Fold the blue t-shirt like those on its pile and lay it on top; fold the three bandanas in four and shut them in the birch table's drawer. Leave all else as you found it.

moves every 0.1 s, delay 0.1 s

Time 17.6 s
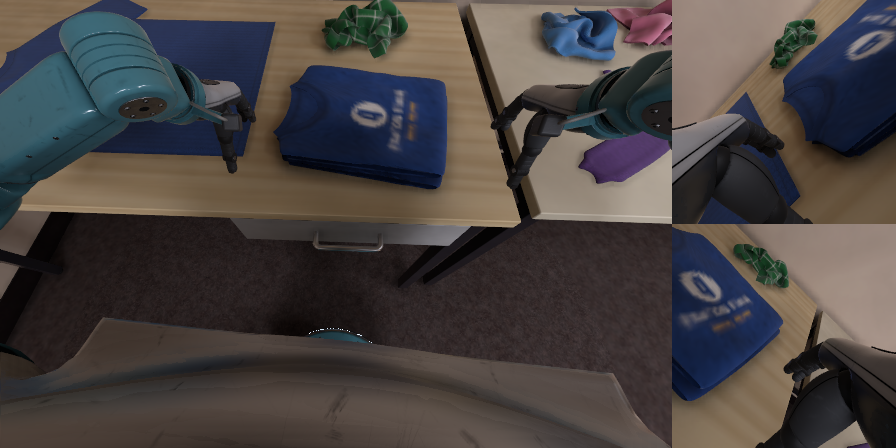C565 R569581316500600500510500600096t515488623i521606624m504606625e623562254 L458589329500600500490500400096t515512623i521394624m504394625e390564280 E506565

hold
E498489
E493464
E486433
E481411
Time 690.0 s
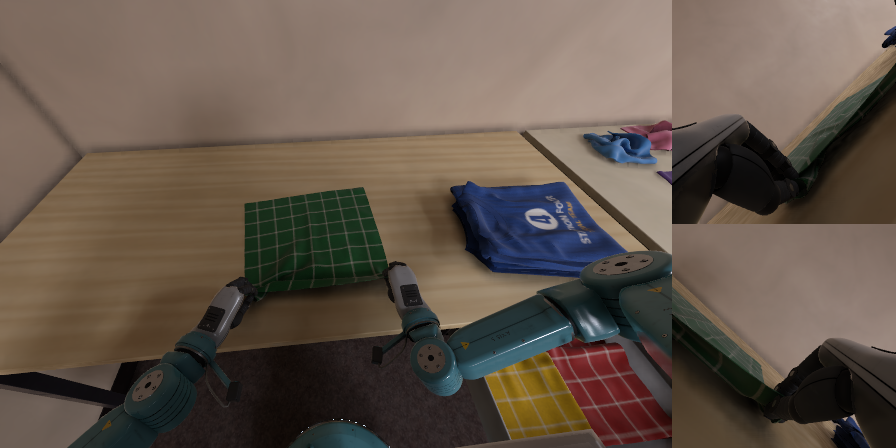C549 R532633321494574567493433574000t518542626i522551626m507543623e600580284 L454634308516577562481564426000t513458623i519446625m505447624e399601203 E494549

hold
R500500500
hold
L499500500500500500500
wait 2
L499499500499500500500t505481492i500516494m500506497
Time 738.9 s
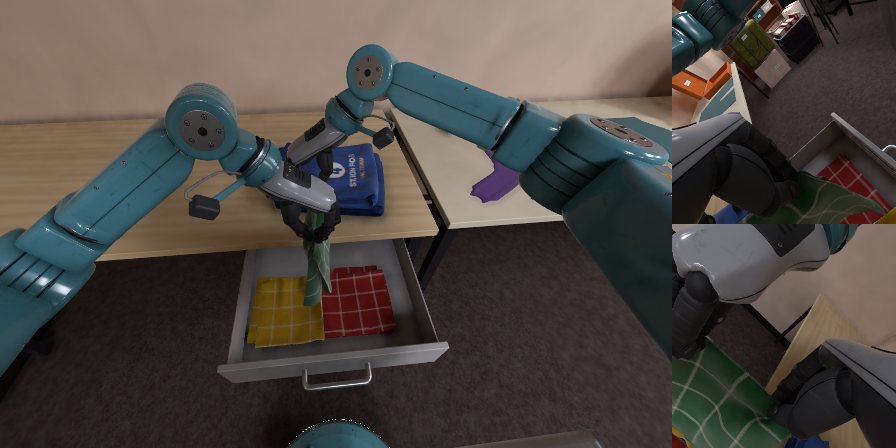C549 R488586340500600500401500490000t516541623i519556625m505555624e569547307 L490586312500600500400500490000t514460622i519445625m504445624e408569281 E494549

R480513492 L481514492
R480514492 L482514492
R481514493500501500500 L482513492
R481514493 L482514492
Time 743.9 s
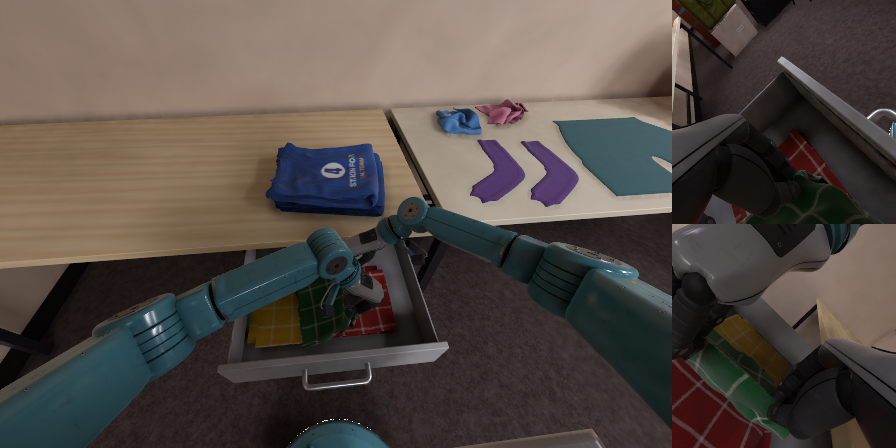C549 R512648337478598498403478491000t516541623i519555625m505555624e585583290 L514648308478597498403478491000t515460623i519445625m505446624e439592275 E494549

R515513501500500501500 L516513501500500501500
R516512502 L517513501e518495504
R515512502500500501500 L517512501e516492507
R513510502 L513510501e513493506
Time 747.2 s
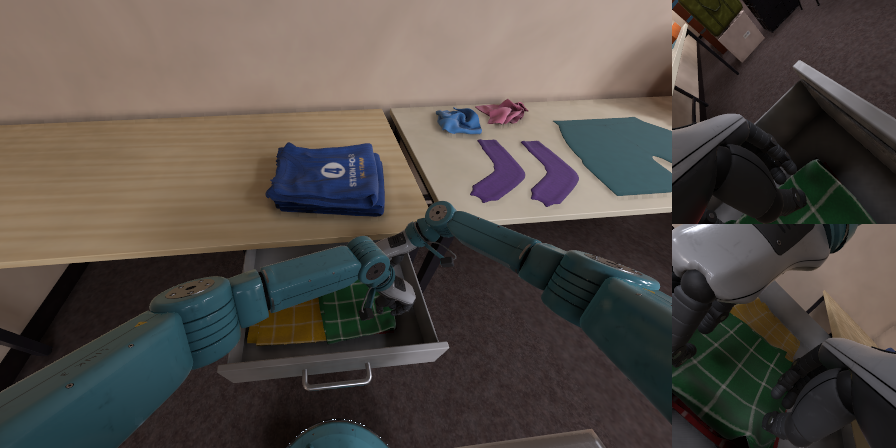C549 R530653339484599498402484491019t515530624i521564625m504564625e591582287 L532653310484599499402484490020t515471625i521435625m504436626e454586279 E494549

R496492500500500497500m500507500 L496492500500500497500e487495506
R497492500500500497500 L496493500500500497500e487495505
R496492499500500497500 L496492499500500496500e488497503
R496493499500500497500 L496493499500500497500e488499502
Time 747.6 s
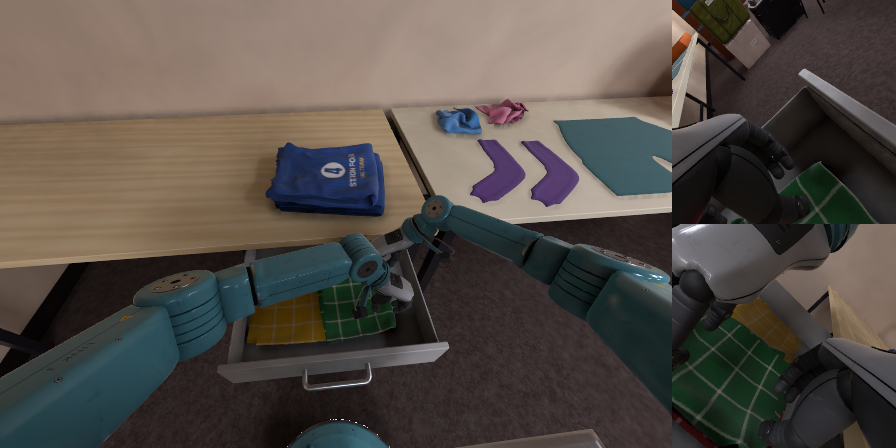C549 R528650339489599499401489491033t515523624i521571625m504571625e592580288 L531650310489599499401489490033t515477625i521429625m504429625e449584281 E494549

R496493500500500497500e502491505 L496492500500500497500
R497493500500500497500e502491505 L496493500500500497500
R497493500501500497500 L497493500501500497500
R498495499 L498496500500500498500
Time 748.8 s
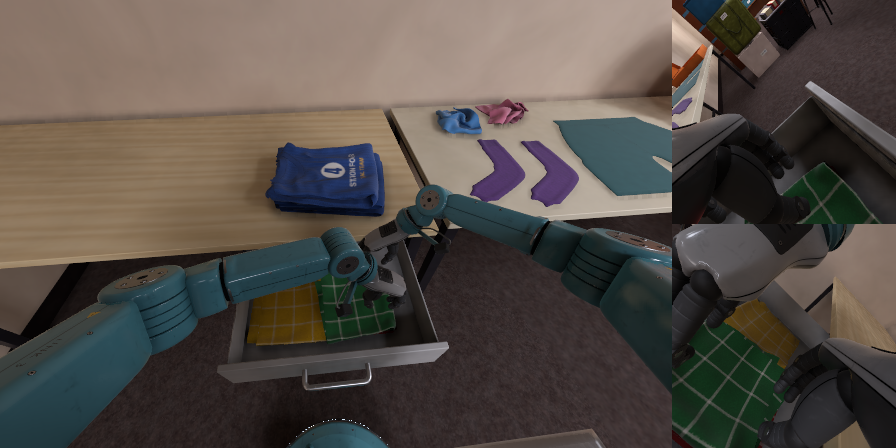C549 R526641338496600500400496493034t515522624i521571625m504571625e594574291 L525641309496600500401496488034t515477625i521429625m504429625e437584282 E494549

R496470499500503498500 L474471494500496498500
R497471498500504498500 L473471494500496498500
R498473498500504498500 L472472495500496498500
R500475498500505499500 L472473495499496498500
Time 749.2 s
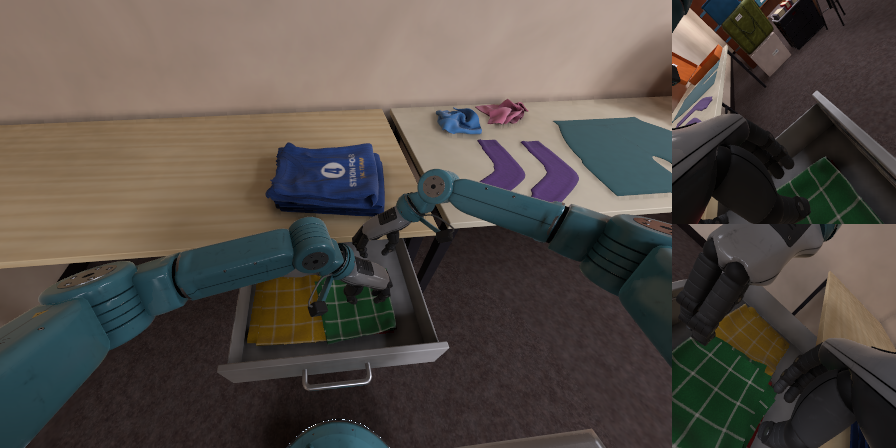C549 R525629338500600500400500499034t515522624i521571625m504571625e598568291 L514629307500600501402500482034t515477625i521429625m504429625e422581281 E494549

R502479497500506501500 L469476494499495498500
R505483497500508502500 L467479493500494499500
R506486497500508503500 L466480493500494499500
R507486497500508503500e515491493 L466480494500494499500
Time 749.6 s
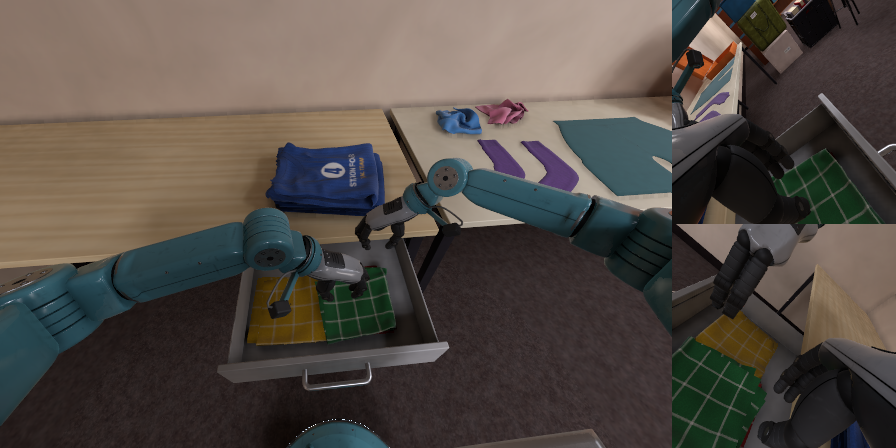C549 R526621337497600501400497509034t515522624i521571625m504571625e604565289 L500619304502600501403502474034t515477625i521429625m504429625e408577276 E494549

R507486497500508503500 L466480494500494499500
R507486496500508502500 L466480494500494499500
R507486496500508502500 L466480494500494498500
R507486496501508503500 L466480494500494498500e468482479
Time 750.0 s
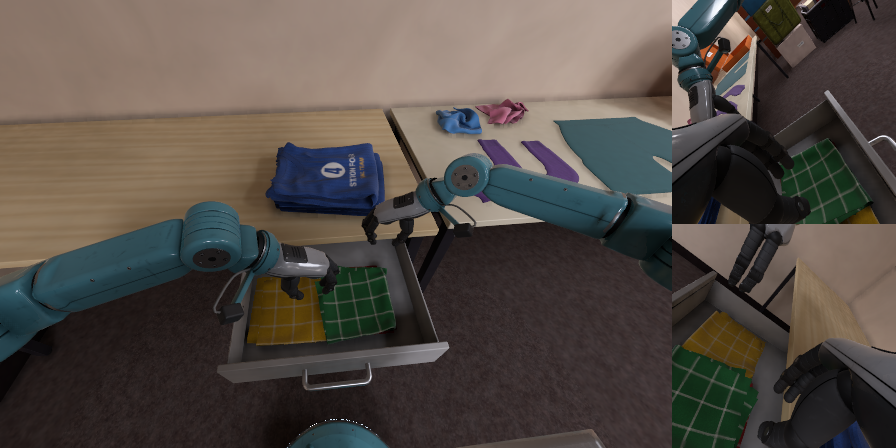C549 R529615335494600501402494521034t515522624i521571625m504571625e610561286 L486611302504600502406505466034t515477625i521429625m504429625e394573269 E494549

R507486496501508503500 L465480494500494499500
R506486496500508502500 L467481494500495499500
R505489497500506502500 L473485495500496499500
R504492499500505502500 L480489496500497499500
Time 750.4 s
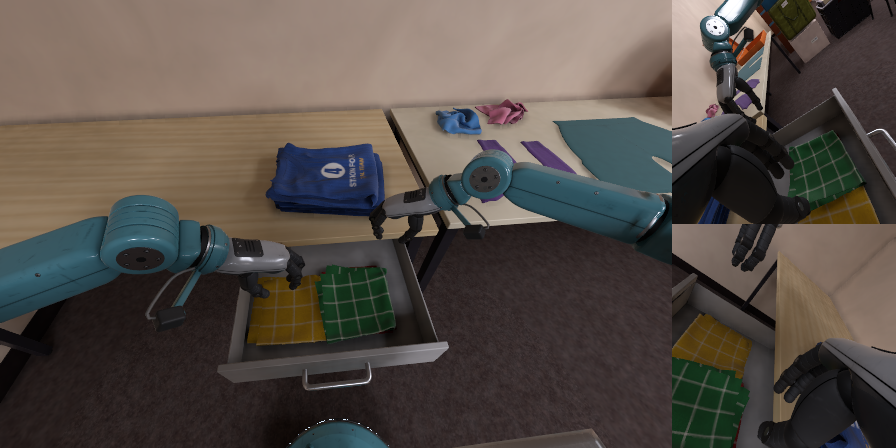C549 R532610334491600503405490531034t515522624i521571625m504571625e615559282 L473603299506600503409507459034t515477625i521429625m504429625e382566260 E494549

R503496500 L490494498500498500500
L497498499
R500500500
hold
hold
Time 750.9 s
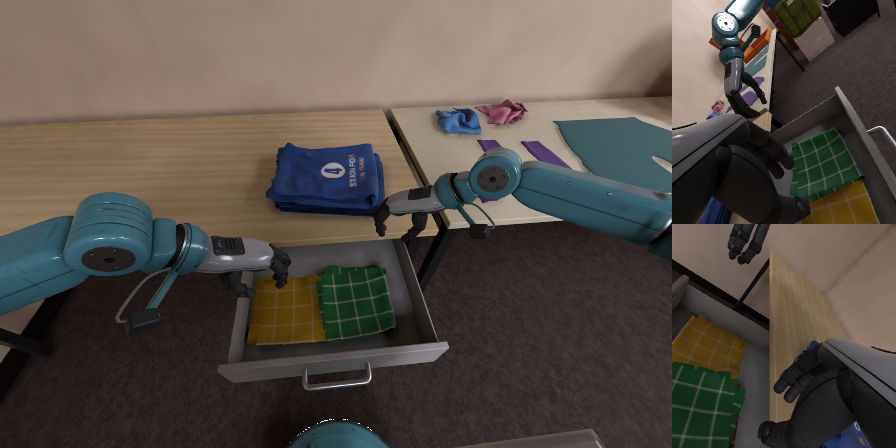C549 R532609334490599503406489533034t515522624i521571625m504571625e616558281 L470601299506600503410507457034t515477625i521429625m504429625e380564257 E494549

L504506504500501501500
L508513509499503502500t500501500i500499500m500499500
L512522514499505503500
L515528517499506503500t500502500i500498500m500498500
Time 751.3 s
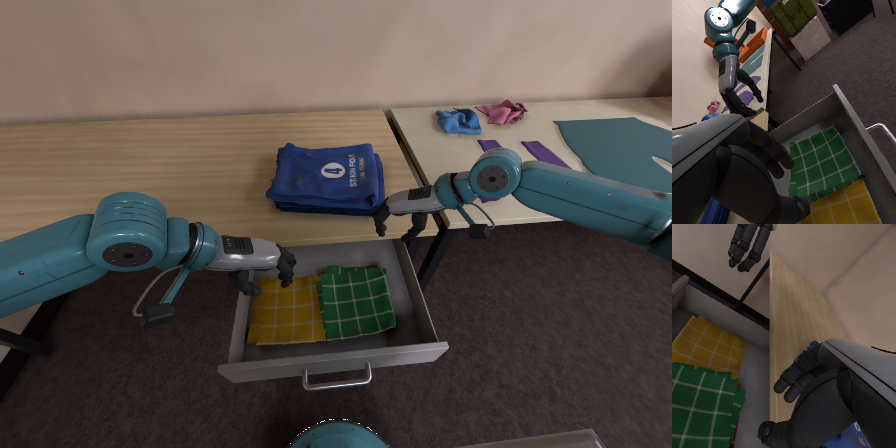C549 R532609334490599503406490533034t515522624i521571625m504571625e616558281 L474608303503600502408504462035t515478625i521428625m504428625e384567261 E494549

L517530519499507504500
L518530519499507504500t500502500i500498500m500498500
L518530519499507504500
L518530519499507504500t500502500m500498500
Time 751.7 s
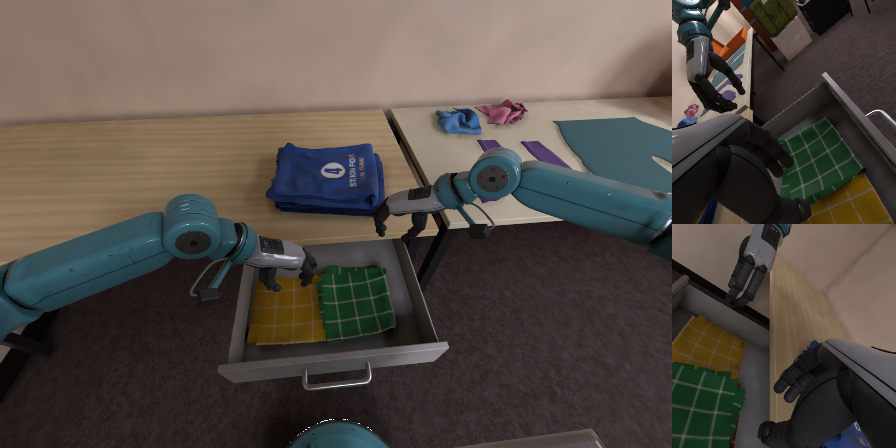C549 R532609334490599503406490533034t515522624i521571625m504571625e616558281 L480619310499600500404499470039t515480625i521426625m504426625e395573270 E494549

L518530519499507504500m500499500
L517530520499507504500i500499500m500499500
L516530520500506504500
L515529521500505504500
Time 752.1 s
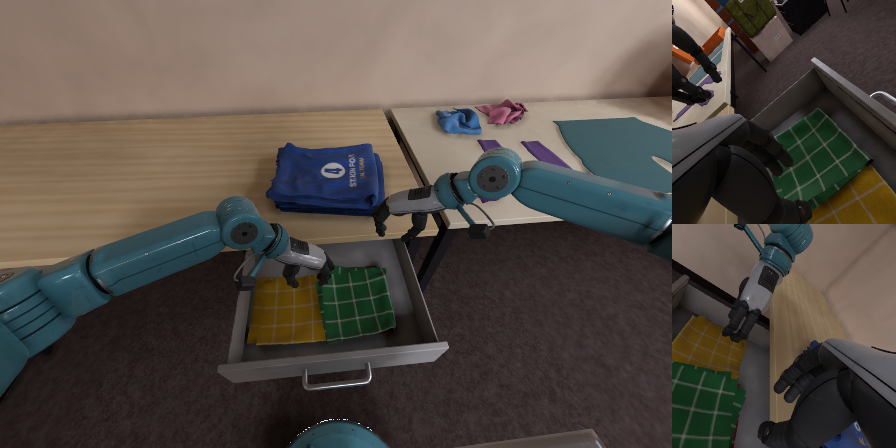C549 R532609334490599503406490533034t515522624i521571625m504571625e616558281 L488634319492600498402492481041t515481625i521425625m504425626e408577277 E494549

L514530521500505504500
L513530522500505504500
L512530522500504504500
L512530522500503504500
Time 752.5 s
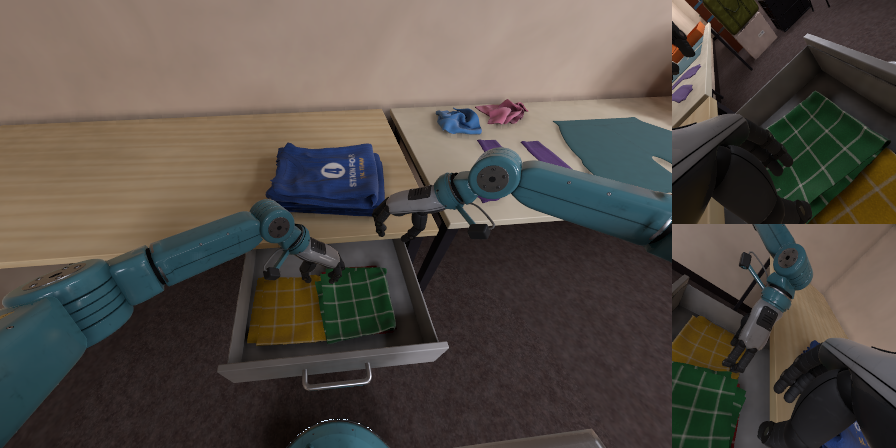C549 R532609334490599503406490533034t515522624i521571625m504571625e616558281 L493646328486599498402486488041t515481625i521425625m504425626e423580281 E494549

L509532518501503503500
L507533513501502502500
L503529507
L501522502
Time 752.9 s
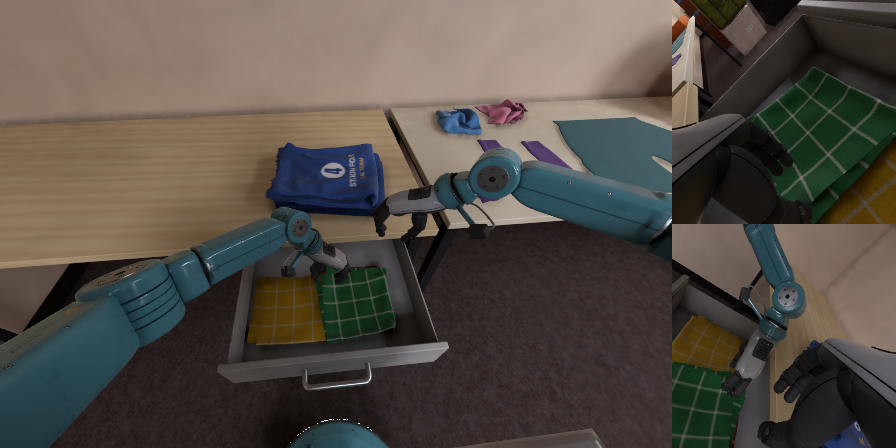C549 R532609334490599503406490533034t515522624i521571625m504571625e615558281 L495658333483599498402483490041t515481625i521425625m504425626e438583282 E494549

L500512500
hold
L500500501
hold
hold
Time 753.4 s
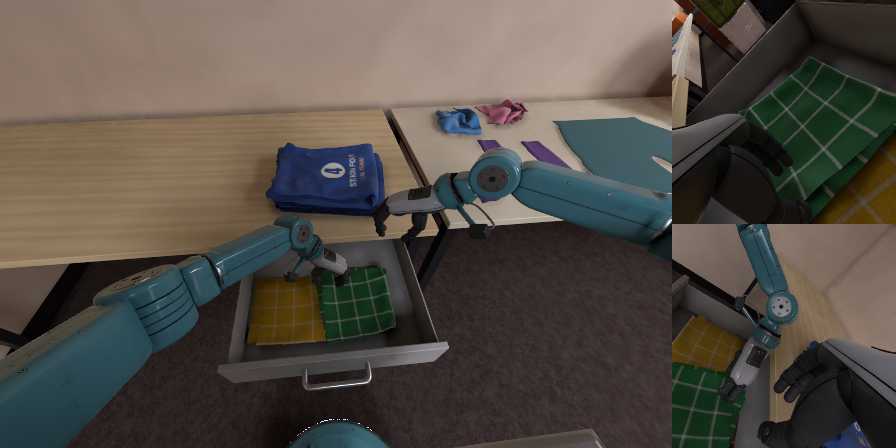C549 R532609334490599503406490533034t515522624i521571625m504571625e616558281 L495661333483599499402483490041t515481625i521425625m504425626e440584281 E494549

L500501500
L500502500
L501504500
L501506500
L500507500
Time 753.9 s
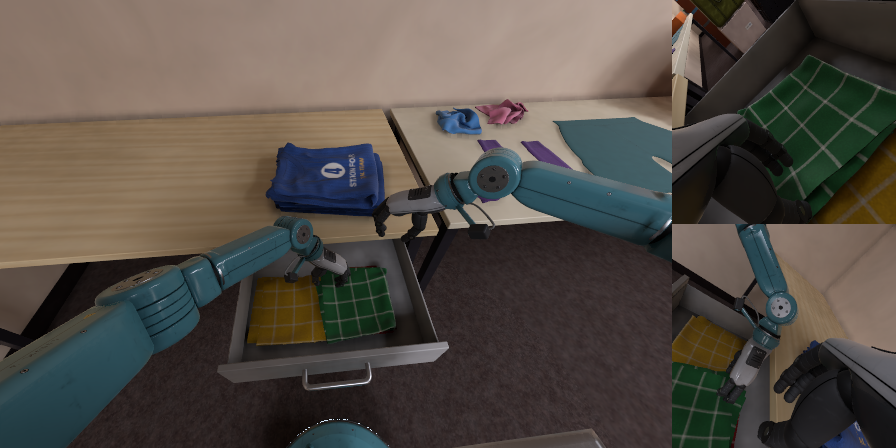C549 R532609334490599503406490533034t515522624i521571625m504571625e616558281 L495662333483599499402483490041t515481625i521425625m504425626e441584281 E494549

L500506500
L500505500
L500504500
hold
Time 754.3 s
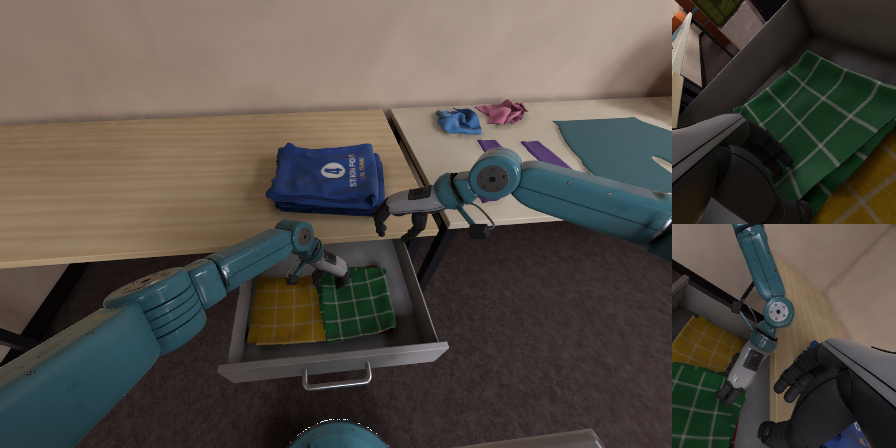C549 R532609334490599503406490533034t515522624i521571625m504571625e616558281 L495665333483599499402483490041t515481625i521425625m504425626e443585281 E494549

hold
hold
L501501500t500497500i500502500m500501500
L502501500t501492499i499505499m500503499
Lt501485497i499509498m500505498
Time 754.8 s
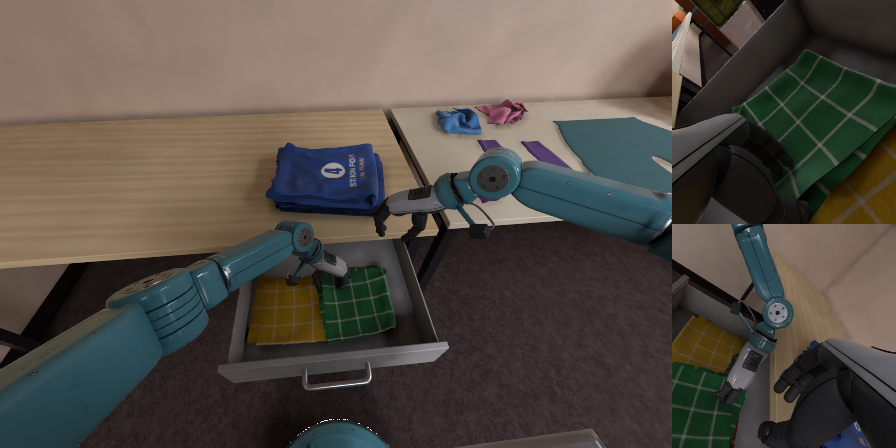C549 R532609334490599503406490533034t515522624i521571625m504571625e616558281 L496665333483599499402483490039t515480625i521426625m504426625e444585281 E494549

L502500500t502479495i499513497m500507498
L503500500t502479494i500513497m500508498e502497503
Lt501484495i500511498m500507499e502496504
L502500501m500506499
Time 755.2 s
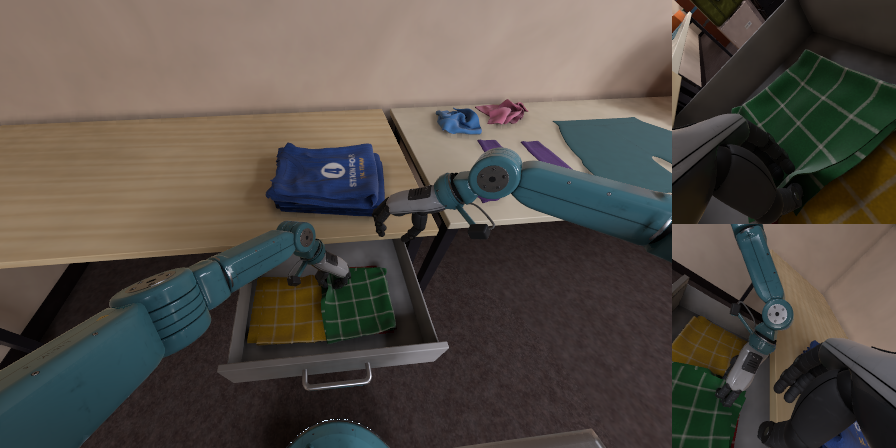C549 R532609334490599503406490533034t515522624i521571625m504571625e616558281 L497665333483599499402483490006t517458620i521440622m504434623e444584281 E494549

L502500501t500497499m500504500
L502501500t500497500i500505499m500503500
L502501500m500502501
L502501500i500505499m500502501
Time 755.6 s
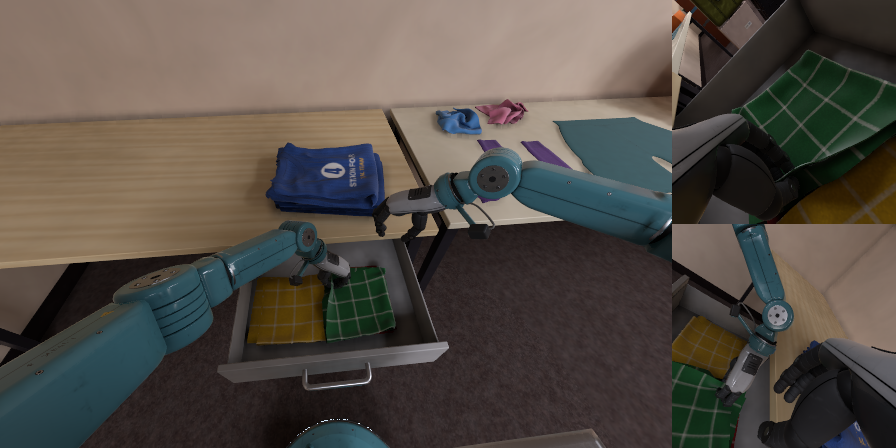C549 R532609334490599503406490533034t515522624i521571625m504571625e616558281 L498665333483599499402483490001t517456620i521441623m504439623e446584281 E494549

L502500500t500495499i500506499m500503500
L502500500
L502500500t500492497i499509497m500504499
L503501501t500490496i499510496
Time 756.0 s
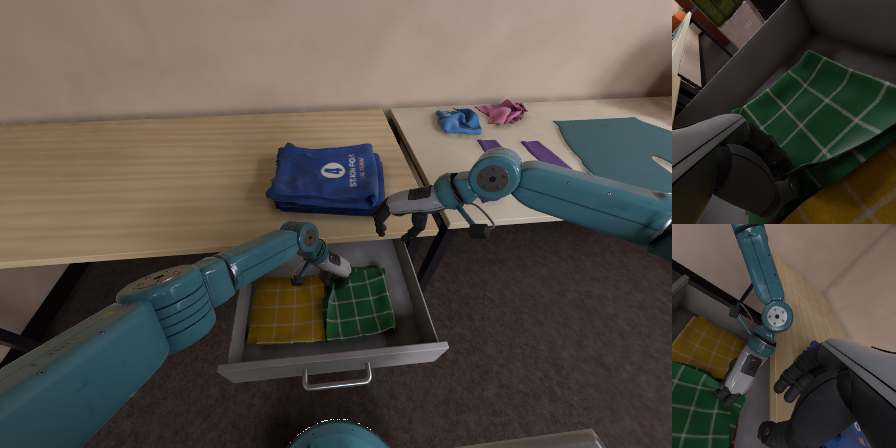C549 R532609334490599503406490533034t515522624i521571625m504571625e616558281 L498666333483599499402483490000t517456621i521442624m504442623e447584281 E494549

Lt501487495i499512496m501504499
L503500500t501485494i500513495m501504499
L502501500t501485493i500514495
L502501500t501484493i500515494m500504499
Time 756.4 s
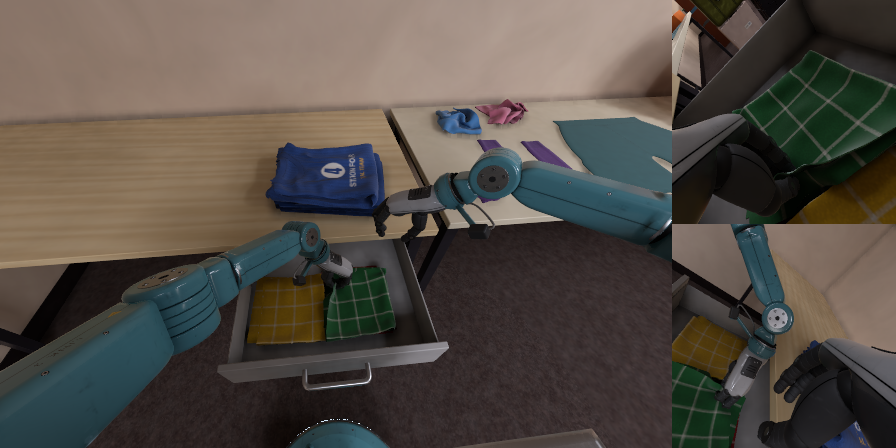C549 R532609334490599503406490533034t515522624i521571625m504571625e616558281 L499666333483599499402483490000t517456621i521442624m505445623e449584281 E494549

L502501500i499516494
Lt501483492
Lm500504498
L500500500t501482492i498516494
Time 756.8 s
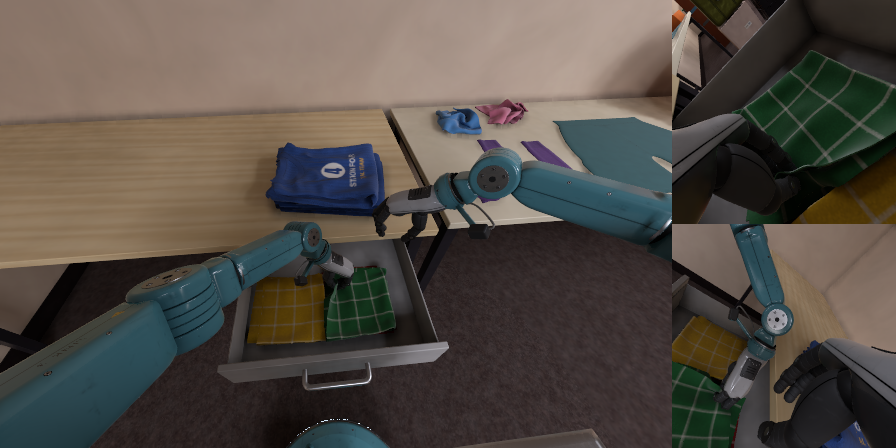C549 R532609334490599503406490533034t515522624i521571625m504571625e616558281 L500666334483599499402483490000t517456621i521442625m504446623e449583281 E494549

hold
Lm500504499
Li500517493m500505498
Lt502481491
Li500518493
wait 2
R498504494500498500500i500501500
